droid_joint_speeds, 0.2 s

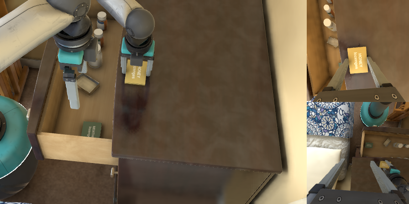R joints 117 43 -101 91 -70 98 -132, 426 -179 450, 0 0 -100, 0 100 0, 80. L joints 86 0 -105 38 92 -84 -51, 535 49 229, 0 17 -99, 100 0 0, 57. Torso joints 124. Camera 555 -644 1112, 3 56 -83, 99 7 9

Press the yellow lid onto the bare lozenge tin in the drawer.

[0.00, 0.00, 0.00, 0.00, 0.00, 0.00, 0.00, 0.00, 0.08, 0.08, 0.03, 0.18, 0.00, -0.05, 0.08, 0.41, 0.000]
